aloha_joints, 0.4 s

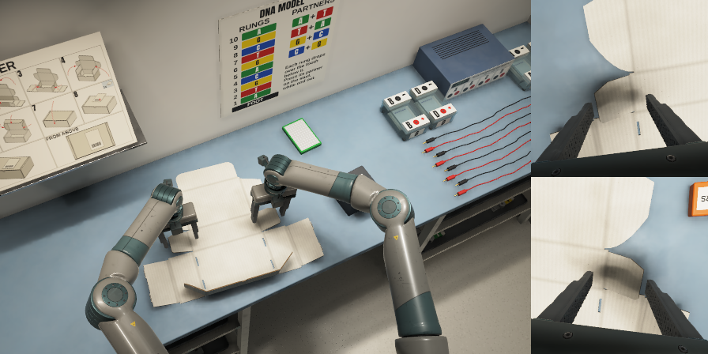R joints 102 16 -117 67 113 -71 45, 742 -102 48, 0 7 -100, -1 -100 -7, 84. L joints 101 24 -113 69 109 -74 39, 744 180 49, 0 -7 -100, -1 -100 7, 84. Torso joints 621. Base. Camera -51 261 1685, 48 -21 -85, -32 -94 5
[1.762, 0.426, -1.974, 1.204, 1.907, -1.288, 0.688, 0.66, 1.788, 0.281, -2.040, 1.169, 1.980, -1.235, 0.783, 0.66, 0.621, 0.000, 0.000, 0.000]

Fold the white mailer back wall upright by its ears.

[1.744, 0.465, -1.953, 1.195, 1.947, -1.261, 0.634, 0.44, 1.771, 0.323, -2.015, 1.175, 2.000, -1.210, 0.745, 0.44, 0.620, 0.000, 0.000, 0.000]
